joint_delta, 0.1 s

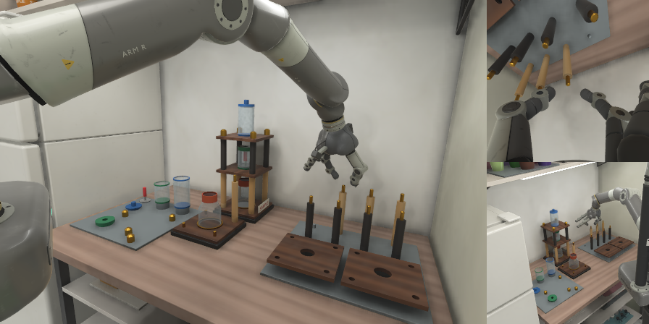R joints 5 57 18 58 -34 47 -85, 903 63 202, 45 4 -89, 3 100 6, 46, tips 0 -36 176, 30 124 157, 0 34 178, -30 125 157. Torso joints 799. Base. Camera 187 -419 417, 56 80 -21, 82 -57 2

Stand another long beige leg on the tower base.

R498511498498500489506491t500505500i500500500m500495500r500499500 B500500500
